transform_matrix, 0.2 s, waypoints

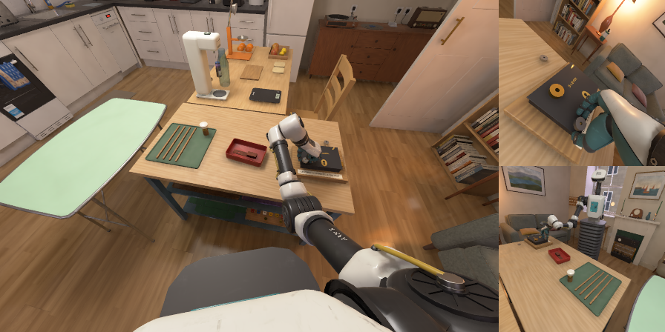R 533 -346 839, 0 0 -100, -20 -98 0, 33, tips 14 22 124, 24 69 125, 6 70 125, -10 41 59, -22 41 53. Base. Head -9 50. Camera 92 -15 1424, 60 -9 -80, -15 -99 1
matrix: 0.979 -0.205 0.003 0.533 -0.205 -0.979 0.003 -0.346 0.002 -0.004 -1.000 0.839; gripper: 0.033; thumb: 0.014 0.022 0.124; index: 0.024 0.069 0.125; middle: 0.006 0.070 0.125; ring: -0.010 0.041 0.059; little: -0.022 0.041 0.053
base: 0.000 0.000 0.000
head: -0.151 0.872

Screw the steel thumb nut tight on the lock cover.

matrix: 0.934 0.357 0.001 0.531 0.357 -0.934 0.002 -0.346 0.001 -0.001 -1.000 0.839; index: 0.024 0.070 0.125; middle: 0.006 0.071 0.125; ring: -0.010 0.041 0.064; little: -0.021 0.040 0.058
